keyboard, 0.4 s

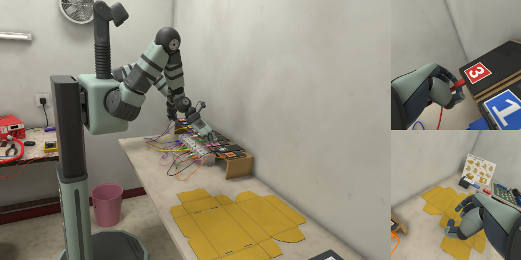R 102 410 1019, 42 87 25, 51 0 -86, 14, tips 14 21 90, 14 58 92, 5 37 63, -8 34 55. L -94 542 1662, 35 92 19, 51 -2 -86, 0, tips 15 -29 91, 16 -47 91, 5 -37 53, -8 -36 47. Base. Camera 647, 3 33 94, 100 -8 0

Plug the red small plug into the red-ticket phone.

L> z2 thumb -4 21 13 index -4 -19 14
